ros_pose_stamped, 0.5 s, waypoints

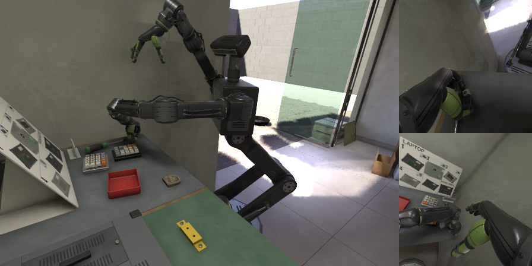R 425 113 400, 0 0 -100, 100 0 0, 96, tips 15 -12 123, 21 106 124, 4 106 125, -13 107 122, -28 104 102. L 523 18 1, -1 0 -100, 34 94 0, 12, tips 18 -28 106, 17 -66 108, 7 -43 74, -10 -40 66, -21 -39 59. Base. Camera 331 1082 456, -13 -92 -37, -99 12 4
right_pose: {position: {x: 0.4253, y: 0.1134, z: 0.3998}, orientation: {x: 0.707, y: 0.707, z: -0.001, w: 0.000}}
right_gripper: {position: 0.0960}
right_thumb: {thumb_x: 0.0150, thumb_y: -0.0120, thumb_z: 0.1231}
right_index: {index_x: 0.0211, index_y: 0.1056, index_z: 0.1242}
right_middle: {middle_x: 0.0040, middle_y: 0.1063, middle_z: 0.1253}
right_ring: {ring_x: -0.0125, ring_y: 0.1067, ring_z: 0.1216}
right_little: {little_x: -0.0281, little_y: 0.1044, little_z: 0.1022}
left_pose: {position: {x: 0.5228, y: 0.0184, z: 0.0008}, orientation: {x: -0.172, y: -0.985, z: -0.001, w: 0.005}}
left_gripper: {position: 0.0116}
left_thumb: {thumb_x: 0.0176, thumb_y: -0.0280, thumb_z: 0.1062}
left_index: {index_x: 0.0174, index_y: -0.0661, index_z: 0.1079}
left_middle: {middle_x: 0.0065, middle_y: -0.0431, middle_z: 0.0740}
left_ring: {ring_x: -0.0096, ring_y: -0.0403, ring_z: 0.0657}
left_little: {little_x: -0.0214, little_y: -0.0392, little_z: 0.0592}
base: {forward: 0.0000, left: 0.0000, turn_left: 0.000}

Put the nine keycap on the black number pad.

right_pose: {position: {x: 0.4250, y: 0.1130, z: 0.4001}, orientation: {x: 0.707, y: 0.707, z: -0.001, w: 0.000}}
right_thumb: {thumb_x: 0.0149, thumb_y: -0.0120, thumb_z: 0.1231}
left_pose: {position: {x: 0.5230, y: 0.0185, z: 0.0000}, orientation: {x: -0.168, y: -0.986, z: -0.002, w: 0.002}}
left_gripper: {position: 0.0022}
left_thumb: {thumb_x: 0.0176, thumb_y: -0.0330, thumb_z: 0.1062}
left_index: {index_x: 0.0184, index_y: -0.0567, index_z: 0.1078}
left_middle: {middle_x: 0.0065, middle_y: -0.0432, middle_z: 0.0741}
left_ring: {ring_x: -0.0099, ring_y: -0.0400, ring_z: 0.0649}
left_little: {little_x: -0.0208, little_y: -0.0390, little_z: 0.0594}
base: {forward: 0.0001, left: -0.0005, turn_left: -0.001}
